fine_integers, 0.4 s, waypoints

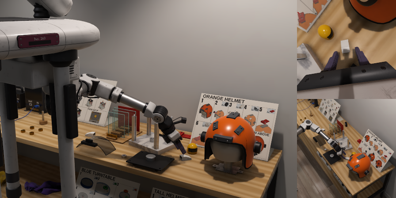R 818 -191 62, 43 -30 -85, -57 -82 0, 52. Base. Camera -626 -981 752, 80 55 -26, 57 -82 2
81818,-19071,6160,27392,-8652,7839,5225,0,0,0

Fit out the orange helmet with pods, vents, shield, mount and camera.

84507,-20392,1925,27198,-9095,7802,5225,19,-22,0
